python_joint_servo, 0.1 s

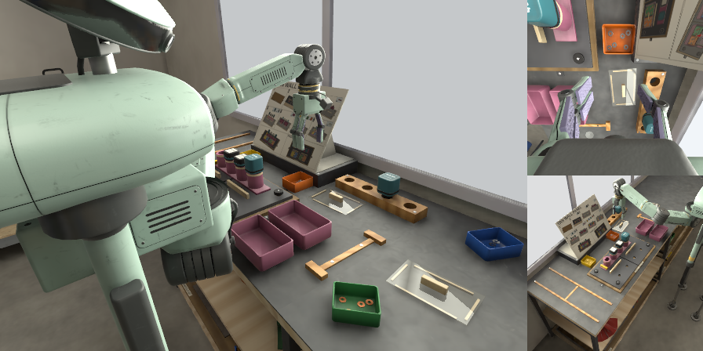R joints -70 113 79 75 70 106 80, 714 266 193, -1 1 -100, 100 -1 -1, 74. Torso joints 583. Base. Camera 96 -447 514, 48 77 -42, 83 -55 -7
arm.servo_j([-1.217, 1.979, 1.382, 1.316, 1.217, 1.849, 1.393])
arm.gripper.move(0.074)
torso.move(0.583)
base.move(0.000, 0.000, 0.000)

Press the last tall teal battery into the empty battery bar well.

arm.servo_j([-1.092, 1.971, 1.412, 1.301, 1.220, 1.820, 1.294])
